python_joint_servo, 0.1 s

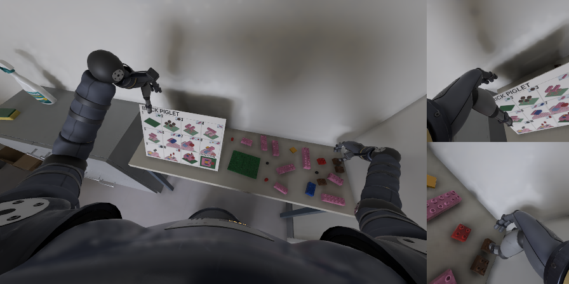R joints 22 38 20 44 48 -50 -52, 516 -640 817, 0 -12 -99, 100 0 0, 36, tips 16 23 124, 24 74 125, 6 74 125, -10 40 66, -22 39 59. L joints 35 42 -17 117 40 -98 31, 535 282 1111, 0 0 -100, -100 0 0, 96, tips 15 12 123, 21 -106 124, 4 -106 125, -13 -107 122, -28 -104 102. Torso joints 812. Base. Camera 118 6 1508, 52 5 -85, 9 -100 0
right.servo_j([0.382, 0.657, 0.342, 0.760, 0.835, -0.867, -0.908])
right.gripper.move(0.036)
right.move_thumb(0.016, 0.023, 0.124)
right.move_index(0.024, 0.074, 0.125)
right.move_middle(0.006, 0.074, 0.125)
right.move_ring(-0.010, 0.040, 0.066)
right.move_little(-0.022, 0.039, 0.059)
left.servo_j([0.615, 0.740, -0.303, 2.044, 0.695, -1.703, 0.533])
left.gripper.move(0.096)
left.move_thumb(0.015, 0.012, 0.123)
left.move_index(0.021, -0.106, 0.124)
left.move_middle(0.004, -0.106, 0.125)
left.move_ring(-0.013, -0.107, 0.122)
left.move_little(-0.028, -0.104, 0.102)
torso.move(0.812)
base.move(0.000, 0.000, 0.000)

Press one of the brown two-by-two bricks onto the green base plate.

right.servo_j([0.350, 0.658, 0.353, 0.778, 0.845, -0.845, -0.936])
right.gripper.move(0.044)
right.move_thumb(0.015, 0.017, 0.124)
right.move_index(0.024, 0.077, 0.125)
right.move_middle(0.006, 0.076, 0.126)
right.move_ring(-0.010, 0.040, 0.067)
right.move_little(-0.021, 0.039, 0.059)
left.servo_j([0.615, 0.740, -0.303, 2.043, 0.694, -1.702, 0.533])
